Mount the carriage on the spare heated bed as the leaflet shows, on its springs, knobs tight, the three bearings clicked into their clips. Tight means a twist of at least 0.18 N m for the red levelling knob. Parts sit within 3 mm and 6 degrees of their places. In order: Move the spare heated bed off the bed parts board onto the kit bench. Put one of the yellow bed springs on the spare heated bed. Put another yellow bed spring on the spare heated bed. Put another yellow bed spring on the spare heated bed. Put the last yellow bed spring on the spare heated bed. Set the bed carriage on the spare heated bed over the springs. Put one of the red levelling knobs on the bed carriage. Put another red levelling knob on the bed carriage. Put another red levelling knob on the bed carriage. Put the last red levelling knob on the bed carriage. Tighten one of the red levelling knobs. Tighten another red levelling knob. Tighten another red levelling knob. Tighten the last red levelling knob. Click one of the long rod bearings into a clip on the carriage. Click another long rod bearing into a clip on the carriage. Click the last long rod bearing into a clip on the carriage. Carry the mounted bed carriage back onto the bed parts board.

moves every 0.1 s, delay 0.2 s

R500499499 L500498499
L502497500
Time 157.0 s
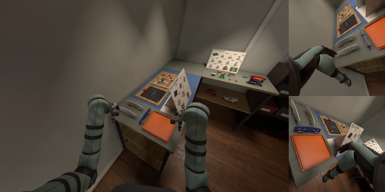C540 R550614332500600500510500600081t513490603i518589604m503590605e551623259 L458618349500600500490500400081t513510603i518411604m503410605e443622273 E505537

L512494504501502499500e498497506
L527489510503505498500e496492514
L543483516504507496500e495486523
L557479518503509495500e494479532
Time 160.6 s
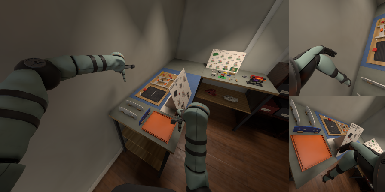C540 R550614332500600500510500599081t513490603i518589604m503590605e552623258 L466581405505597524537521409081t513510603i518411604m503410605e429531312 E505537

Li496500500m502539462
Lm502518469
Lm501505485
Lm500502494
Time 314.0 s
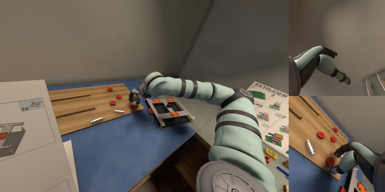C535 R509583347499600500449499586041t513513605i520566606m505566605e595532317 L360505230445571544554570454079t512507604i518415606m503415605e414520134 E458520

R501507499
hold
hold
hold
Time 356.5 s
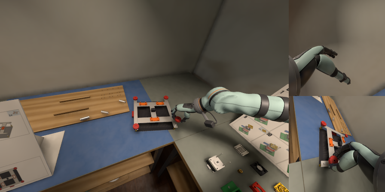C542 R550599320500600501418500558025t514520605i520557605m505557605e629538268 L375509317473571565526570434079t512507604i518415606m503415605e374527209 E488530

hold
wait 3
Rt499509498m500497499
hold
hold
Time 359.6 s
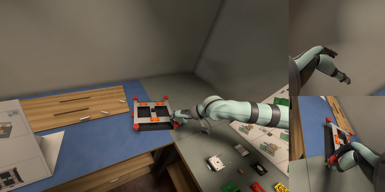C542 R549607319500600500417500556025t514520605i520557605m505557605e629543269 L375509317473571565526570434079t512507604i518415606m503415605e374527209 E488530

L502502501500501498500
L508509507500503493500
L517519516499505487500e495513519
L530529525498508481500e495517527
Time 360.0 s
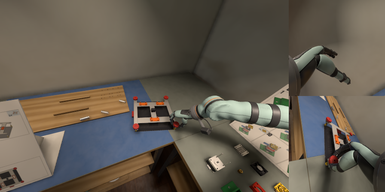C542 R549607319500600500417500557025t514520605i520558605m505557605e629543270 L375510318474571565527570434079t512507604i518415606m503415605e374527209 E488530

L548535533496512475500e497519538
L569540539493515472500e502517550
L593540540489518471500e508513560
Rt500508498 L617539533485520472500e518507567
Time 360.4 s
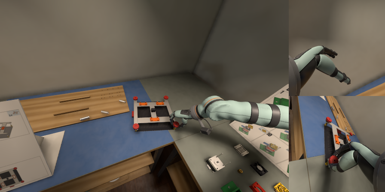C542 R549607319500600500417500557025t514520605i520558605m505557605e629543270 L390523329503577563537558427079t512507604i518415606m503415605e373534221 E488530

L637537520481521476500e531497573
L647537502477521483500e545483573
R501498499500500501500 L646541482475519492500e558471567
L632546464475514501500e568461556
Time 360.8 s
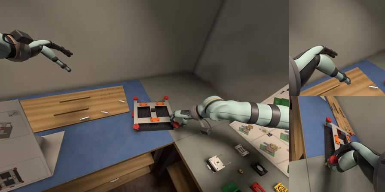C542 R549607319500600500417500557025t514520605i520558605m505557605e629543269 L440541342550578537530524408079t512507604i518415606m503414605e381536249 E488530

L609552452476508510500e577455542
L578556450480502517500e580454527
L547556456486497522500e581455512
L518550467493492525500e578459499
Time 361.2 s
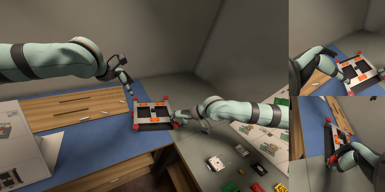C542 R549607319500600500418500557025t514520604i520558605m505557605e629543269 L497563328553584495511487402079t512507604i518415606m504414605e409520273 E488530

L496540479499488524500e571466490
L484528490504487522500e562474485
L478516498507488519500e552481483
L478507502507490515500e540488485
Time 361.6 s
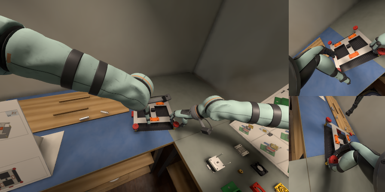C542 R549607319500600500417500556025t514520604i520558605m505558605e628542269 L507586313523596487529481406079t512507604i518415606m504414605e442502274 E488530

L483501503506492510500e528493489
L491499501504496505500e515497494
L496499499501499502500
hold
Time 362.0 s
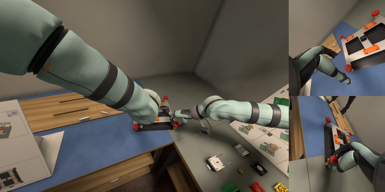C542 R549607319499600500417500556025t514520604i520558605m505558605e628543269 L498591314502600499546498411079t512507604i518415606m504414605e460495267 E488530

L500498499
hold
hold
Lt500501500i500499500
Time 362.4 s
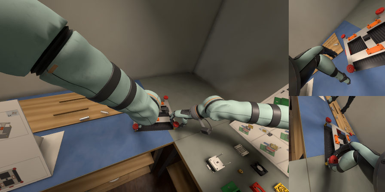C542 R549607319499600500417500557025t514520604i520558605m505558605e629543269 L497591314500600500547500412079t512507604i518415606m504414605e462495266 E488530

Lt500502499i501498499m501499500
Lt500503499i502497499m501497500
Lt500503499i502496499m502496500
hold
hold
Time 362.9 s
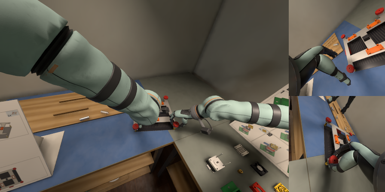C542 R549607319499600500417500556025t514520604i520558605m505558605e629543269 L497591314500600500547500412081t512509604i518415606m504414605e462495266 E488530

hold
Rt499508499i500496499
Rt499505499i500497499m500497499 L499500499t500492501i500504501m500504500
Rt500501500i500499500m500499500 L499505499t500486501i500509501m500509500
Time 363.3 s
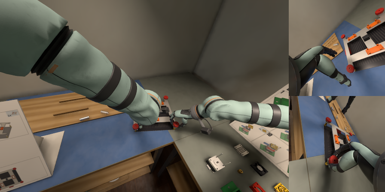C542 R549607319499600500417500557025t514520604i520558605m505558605e629543269 L497591314500600500547500412081t512511603i520411604m506411605e461495266 E488530

Rt501499500i500501500m500501500 L499511498t500485501i500514501m500512500
Rt501499500i500502500m500502500 L499518498t500487500i500512500m500512500
Rt500498500i499503500m500502500 L499522499t500489500i500511500m500512500
Rt500497500i499503500m500503500 L499518499t500493500i500510500m500512500e505515511
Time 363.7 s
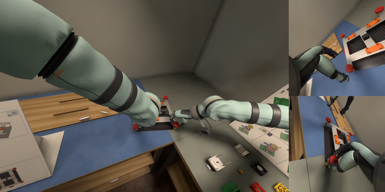C542 R549607319499600500417500557027t513519605i521558605m505558605e629543269 L497594314500600500547500412067t512499604i520420606m506418605e463496268 E488530

R499496499t500494500i500506500m500506500 L499511499t500495500i500504500m500505500e500512509
R499489498i500505500 L499505498i500504500m500505500e499508506
R499483504500498500500t499497500 Lt500495500i500501500m500501500
R498481521500491499500 Lt500501500
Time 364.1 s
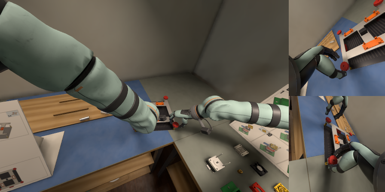C542 R549607319499600500418500557034t514516605i520562605m505562605e628542269 L497602315500600500547500412044t512489604i520432606m505432605e464502271 E488530

R496485538500484499500 Lt500501500i500501500m500501500
R495491553500479500500 L499499500500499500500t500501500
R495496561501475500500
R495498562501474500500
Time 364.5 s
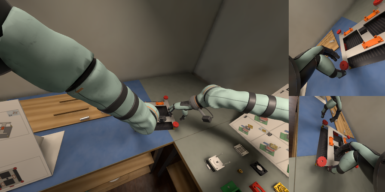C542 R549600328500600500411500545040t513513605i520566605m505566605e626545275 L497602315500600500547500412041t512487604i520433606m505433605e464502272 E488530

R495498560501475500500
R495498556501476500500
R495499547502480499500
R496504529502487499500
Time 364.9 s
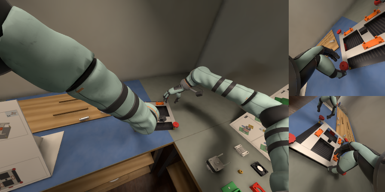C542 R547600355499600499400499508040t513513605i520566605m505566605e609558294 L497602314500600500547500412041t512487604i520434606m505434605e464502271 E488530

R498506514502494499500
hold
R501500499501500498500
hold
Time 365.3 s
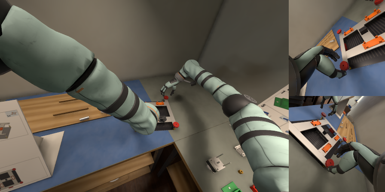C542 R546601370498600500401498486040t513513605i520566605m505566605e589560306 L497602314500600500547500412041t512487604i520434606m505434605e465502271 E488530

R499498499
hold
hold
hold
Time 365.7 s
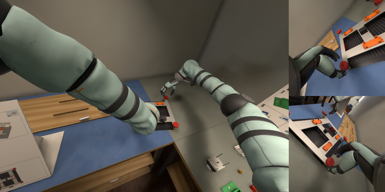C542 R546602370500600500401500486040t513513605i520566605m505566605e588560307 L497602314500600500547500412041t512487604i520434606m505434605e465502271 E488530

hold
R499498497 L499498499
R499498497 L498498500
hold
L499499499
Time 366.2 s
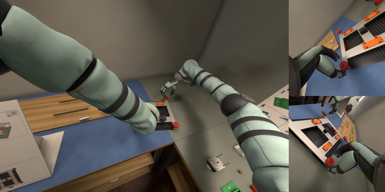C542 R546602370500600500401500486040t513513605i520566605m505566605e588560306 L497602314500600500547500412041t512487604i520434606m505434605e465502271 E488530

hold
hold
Le495505505
Le487509510
Le484512512
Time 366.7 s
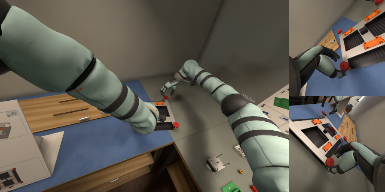C542 R546602370500600500401500486040t513513605i520566605m505566605e589560306 L497602314500600500547500412041t512487604i520434606m505434605e464502271 E488530

R498504499 L499504499
R498509500 L500509499
R499511499 L500511499
R500512498 L500511499
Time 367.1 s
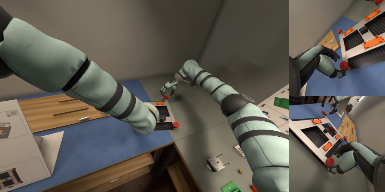C542 R546603370500600500401500486040t513513605i520566605m505566605e589561306 L497603314500600500547500412041t512487604i520434606m505434605e460505275 E488530

R500507498 L499507498
hold
hold
R499498498
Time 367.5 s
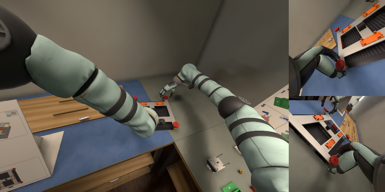C542 R546608370500600500401500486040t513513605i520566605m505566605e587563306 L497608314500600500547500412041t512487604i520434606m505434605e461508276 E488530

Rt500504500i500498500m500497500 Lt500498500i500502500m500503500
Rt500506500i500495500m500495500 Lt500495500i500505500m500505500
R498498498t500506500m500495500 Li500506500m500505500
R498498498500501500500t500505500i500495500m500495500 L500498498500501500500t500496500i500506500m500505500
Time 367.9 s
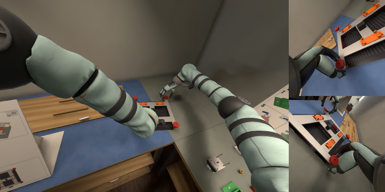C542 R546608371500600500401500486038t513515605i520565605m505564605e587563306 L497608314500600500547500412039t512487604i520435606m505435605e462508276 E488530

Rt500504500i500495500m500495500 Lt500496500i500506500m500505500
R499498498500501500500t500503499i500499499m500499499 L499499499500501500500t500496500i500501500
R499498498500501500500t501509498i499497499m500497499 L499499499500501500500t500498500i500502500m500501500
R499498498500502500500t501515496i499495499m500495498 L500498498501502500500t500496499i500504499m500502499
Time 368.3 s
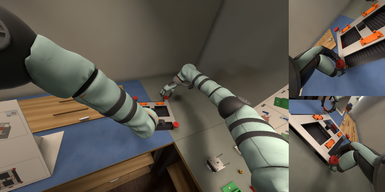C542 R545608371500600500401500487027t513519605i520559605m505559606e588563306 L497608314500600500546500411028t513481605i520441606m505441606e462508276 E488530

R499498498500505500500t501516496i499494499m500494498 L500498498501505500500t501491498i500507498m500505498
R499498498500512500500t502516496i499492499m500492498e511498495 L499499499500512500500t501490498m500506498
R499498498500520500500 L499499499500520500500t501489497i499508498m500506498
R500498498500534500500 L499498499500533500500i499507499
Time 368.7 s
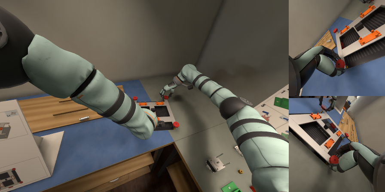C542 R545608371500600500400500494025t512521604i520559605m506559605e589563306 L497608314500600500540500409025t513480604i520442605m505442605e461508276 E488530

R500498498501546500500 L499498499500546499500
R500499498501552500500t502514496i500494498 L499498498500552499500t501487497i499508498m500506498
R499499498500553500500t502512497m499494498 L499499498500553500500t501485497
R499498498500553501500t502511497i500495499 L499499499500553500500i499509498m500507498
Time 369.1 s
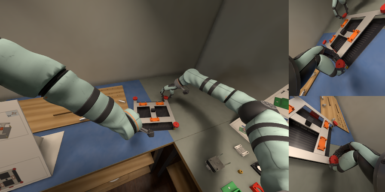C542 R545608371501600500412501548024t512521604i520558605m506558605e602561299 L497608314500600500485500401024t513480604i520442606m505443605e446510279 E488530

R500498498501553501500i499495499 L499499499500553499500
R500499498501553500500t503513497 L499499499500553499500t500487497m499506498
R500499499500553499500i499493499 L500498500500554499500t500489497i499507498m500505498e535487498
R499498500500553499500t502513497m500493498 L499498500499553500500t499491498m500504499
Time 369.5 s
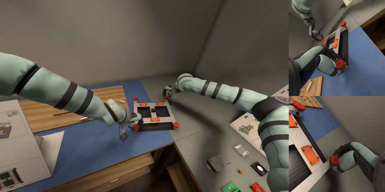C542 R545608370499600499474500597025t512522604i520559605m505558605e607554297 L498608314500600501418500442024t514479604i521442606m506443605e432512279 E488530

R499498500501554499500i499492498 L499498499499553500500t499492498i499505499m500502499e520515510
R499498500501554499500i499493498 L499498499499553500500t499493498i499505499e503529515
R499498499500553498500 L498499499500552501500t500491498m500503499
R499497499500545498500t502512497i499496499m500496498 L498499500500545501500i499506499m500504499e509531512
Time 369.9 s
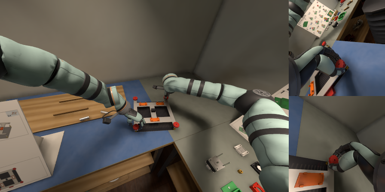C542 R545609371498600500552501586024t513521604i520558605m505558605e595553304 L498608314501600500402501520025t513480604i520442606m505443605e444511280 E488530

R499497499500535499500 L500498500500534500500t501489497i499507498m500506498
R499497499500521499500t503511497 L500498499500519500500t501488497
Rt503513497i499495499m500495499 L500498498500507500500
Rt503515496i499494498m500494498
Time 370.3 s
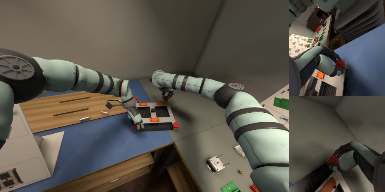C542 R545609370499600500591501541025t512521604i520558605m505558605e580551310 L497608314500600500431500572024t513480604i520443606m505443605e447523285 E488530

Rt503516496i499493499m500493498 Lt500487497i499507498
hold
Li499508498
Rt503515496i499493498 Lt500486496
Rt503513496 Le506500500
Rt502511497i499495498m500495498 Lt500488497i499507498e509498499
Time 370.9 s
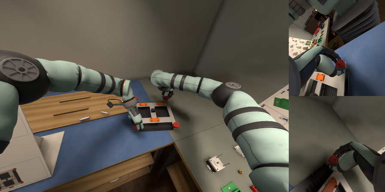C542 R545608370500600500592500538025t512521604i520558605m506558605e578551311 L497608314500600500433500574024t513480604i520443605m505443605e448524285 E488530

Rt501505499i500498500m500498500 L500498498500499500500t500495499i499503499m500502499
R500498498500497500500t500501500i500500501m500501500 L499498498500497500500t500501500i500499500m500499500
R500498498500480500500t500499500i500501500 L499498498500481500500t500501500e492492497
R500498498500459500500t500499500i500502500m500502500e534505490 L499498499500459500500t500502500i500498500m500498500
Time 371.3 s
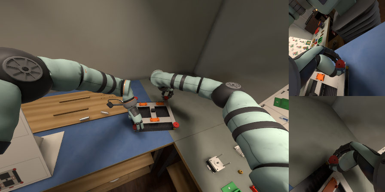C542 R545608371500600500592500539026t513520604i520559605m506558605e577551310 L497609314500600500432500573025t513481604i520443605m505443605e450523284 E488530

R500499498500447500500t499498500i500503500m500503500 L499498498500446500500t501502500i500498500m500498500
R500499498500443500500t499497500i500504500m500504500 L499498498500443500500t501504500i500496500m500496500
R500498498500442501500t500494500i500504500m500505500 L499498499501442500500t500504500i500495500m500495500
R500498498500443501500t500495500m500503500 L499498499501442500500t500503500
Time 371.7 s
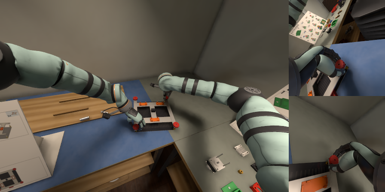C542 R545608370500600499552500586030t513518605i520561606m506561605e590553306 L498608314500600500402500519030t513483604i520440605m505440605e443515281 E488530

R500498499501443501500t500497500i500502500 L499499498500444500500m500497500
R499498499500444501500 L499499498500445500500
R499498500500445501500 L498499499500445500500
R500498500500446502500 L498499498501445500500
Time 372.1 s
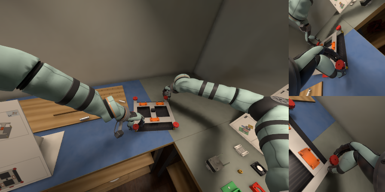C542 R545608370501600499469501595039t512514605i520565605m505565605e605555298 L497608315500600499421499438038t513486604i520436605m505436605e437509278 E488530

R500498500500446502500 L500498498501445500500
R500498500500444501500 L500498498501444501500e555492496
R498498499500447501500 L500498498501448501500
R497498498500457501500 L500498499501457501500
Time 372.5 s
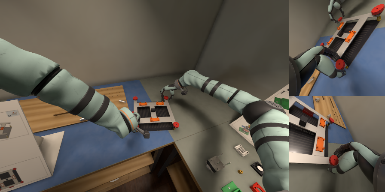C542 R546608371501600500409501541039t512514605i520565605m505565605e604560298 L497608314501600499494499400038t513486604i520436605m505435605e444509279 E488530

R497497497500471501500 L499498498500471501500e525504498
R498497497500487500500 L499499498500487501500
L500499498
R499498498
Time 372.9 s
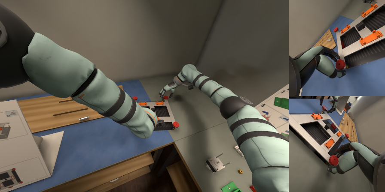C542 R545608370499600500401499487039t512514605i520565605m505565605e589563306 L497608314500600499547499412038t513486604i520436605m505435605e461507276 E488530

hold
Rt500506500i500495500m500495500 Lt500495500i500505500m500505500
R500498498
R500498498500501500500i500495500m500495500 L500499499500501499500t500495500i500505500m500505500
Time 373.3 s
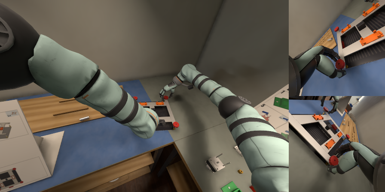C542 R545608371500600500401500486039t512514605i520565605m505565605e588563306 L497608314500600500547500412038t513486604i520436605m505435605e463508276 E488530

Rt500505500i500495500m500495500 L500499499500502499500t500496500i500504500m500505500
R500498498500502500500t500504499i500498499m500498499 L500498498500503500500t500496500
R500498498500504500500t501509498i500496499m500496499 L500498498500503500500t500499500i499501500m500501500
R500498498500509500500t501515496i499494498m500493497 L500499498501508500500t500494499i499504499m500503499
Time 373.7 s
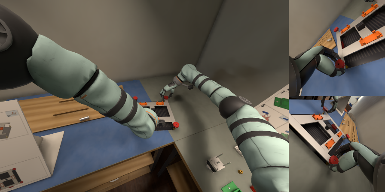C542 R545608370500600500401500488027t513519605i520559606m506559606e588563306 L497608314500600500545500411027t513481604i521441605m505440605e462508276 E488530

R499498498500516500500i499493498 L499499499501516500500t501488497i499507498m500506497
R499498498500528500500t502515496i499492498m499491497e525496488 L499498499500528500500t501486496i499508498m500507497
R500498499500542500500 L499498499500542500500t500487497m500507498
R500498498500550500500i499493499 L498498499500550500500t500489498m500506499
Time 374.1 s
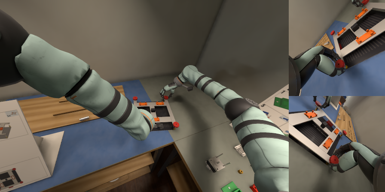C542 R545608370500600500400500507024t512521604i520558605m506559605e593563304 L498608314500600500528500404025t513479604i520442605m505441605e459508277 E488530

R499498498500553500500 L498499498500552499500t500488497m500507498
R499498498501553500500 L498499498500553499500t500486496i499508498e460508499
R499498498501553500500 L498499499500554499500i499509498m500508497
R499498498501553501500 L499498499500553499500
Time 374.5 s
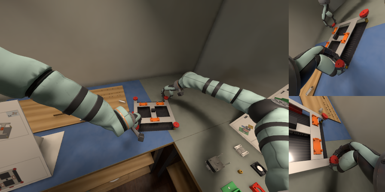C542 R545608371501600499433501574024t512522604i520557605m505558605e606556297 L498609314500600500455500411024t513478604i520442605m505441605e438512280 E488530

R499498499501553500500 L500498500500553499500
R499498499500553500500 L500498500500553500500
R499498500500553499500 L499498500500553500500
R499498500500553499500 L499498499499553500500e512523513
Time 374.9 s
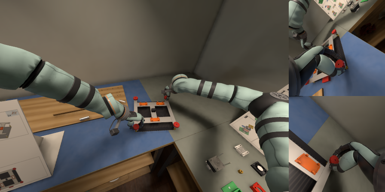C542 R545608370499600500506501600024t512522604i520557605m505558605e604552299 L498608314500600501404500472024t513480604i520443605m505442605e438509278 E488530

R499498499500554498500 L499498499499553500500e502535517
R498497499500549498500t502514496m500493498 L498498500500548501500
R498497499500540498500 L498499500500539501500
R499497498500527499500 L501498499500526500500
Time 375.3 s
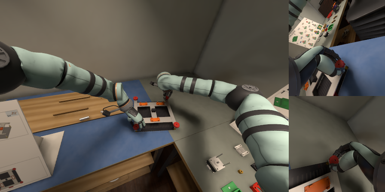C542 R545608370499600500576501565024t512521604i520557605m505558605e588551307 L498608314500600500413501549024t513479604i520443605m505442605e444517282 E488530

R500497498500512499500t503513497i499494499 L501498498500511500500
L501498498
Rm500494498 Lt499487497i500506499m500505499
Lt499489498i500504499m500504499
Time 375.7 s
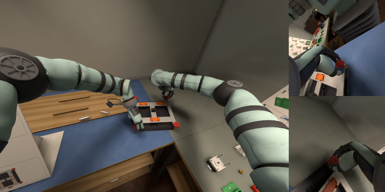C543 R545608370499600500593500538024t512521604i520557605m505558605e578549310 L497608314500600500433500574024t513479604i520443605m505442605e449523284 E488530

Rt502512497i499494498
Rt502511497i499495498m500495498 Lt499490498
Lt499491498i499504499m500504499
Li499503499m500503499e509500500
Rt501507498i499496499m500496499 Lt499495499i500502500m500502500
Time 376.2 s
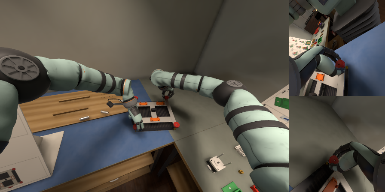C542 R545608370500600500593500538024t513521604i520558605m505558605e578549310 L498608314500600500432500574025t513480604i521443605m505442605e449523284 E488530

R500498498500498500500t500501500i500499500m500499500 L500498498501499500500t500499500i500501500m500501500e506498499
R499498498500488500500t500499500i500501500m500501500 L499498498500489500500t500501500i500499500m500499500
R499498498500468500500t500499500i500502500m500502500e525503493 L499498499500467500500t500501500
R499498498500451500500t500498500i500502500m500502500 L499498499501450500500t500502500i500497500m500498500
